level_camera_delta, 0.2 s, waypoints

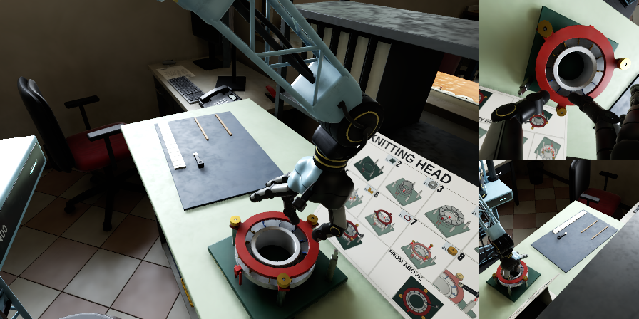R 146 484 451, -9 99 8, -74 -12 66, 34, tips 0 -30 176, 30 124 157, 0 27 178, -30 124 157. Base. Camera 632, 0 57 82, 100 0 0

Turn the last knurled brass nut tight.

R520500530500444500501t500500500i500500500m500501500r500500500 B500500500
